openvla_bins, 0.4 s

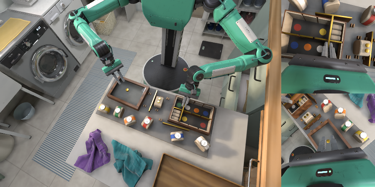R -118 -76 822, 44 77 46, -81 56 -17, 18. L 268 68 830, -11 84 54, -92 -30 27, 4. Camera 884, -12 -44 -89

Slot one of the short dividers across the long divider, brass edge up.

128 128 128 128 128 128 41 129 132 135 128 128 128 1
